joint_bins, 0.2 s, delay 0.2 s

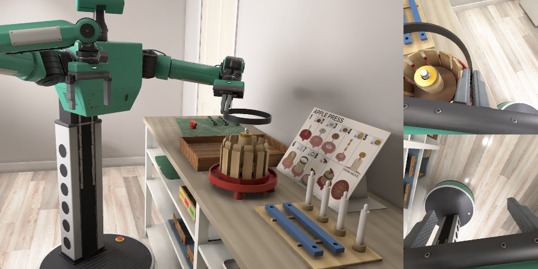R joints 119 67 -100 120 -72 98 -127, 464 -329 321, 0 0 -100, 0 -100 0, 110. L joints 79 45 -69 103 -89 59 -8, 650 100 278, 32 -64 -70, -89 -45 1, 4. Torso joints 689. Base. Camera 1413 -971 530, -61 75 -26, 77 64 5

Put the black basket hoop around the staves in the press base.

128 128 128 128 128 128 128 255 127 128 127 127 127 127 128 0 128 128 128 128
